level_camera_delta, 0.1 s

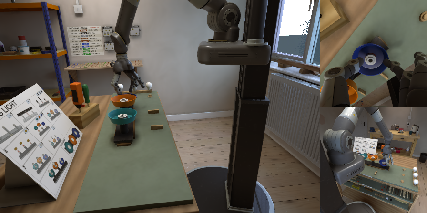R -209 331 1154, 0 100 0, 67 0 74, 56, tips 0 -41 176, 30 113 166, 0 38 178, -30 112 166. Base. Camera 476, -1 35 94, 100 3 0

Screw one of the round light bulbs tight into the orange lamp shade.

R487493549500470500501t500499500i500511491m500501500r500512491
